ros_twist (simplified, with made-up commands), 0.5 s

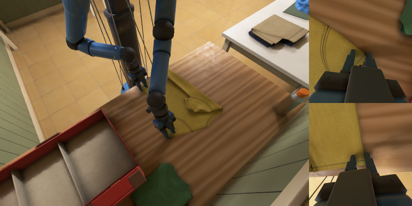R 254 -149 817, 31 5 -95, 0 -100 -5, 28. L 572 -230 819, 41 0 -91, 0 -100 0, 32. Base. Camera 755 -438 1574, -42 30 -86, 65 76 -5

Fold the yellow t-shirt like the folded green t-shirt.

right_twist: {linear: {x: 0.001, y: 0.004, z: -0.001}, angular: {x: 0.00, y: 0.01, z: 0.00}}
right_gripper: {position: 0.013}
left_twist: {linear: {x: 0.000, y: 0.004, z: 0.000}, angular: {x: 0.00, y: 0.00, z: 0.00}}
left_gripper: {position: 0.015}
cmd_vel: {linear: {x: 0.000, y: 0.000}, angular: {z: 0.000}}
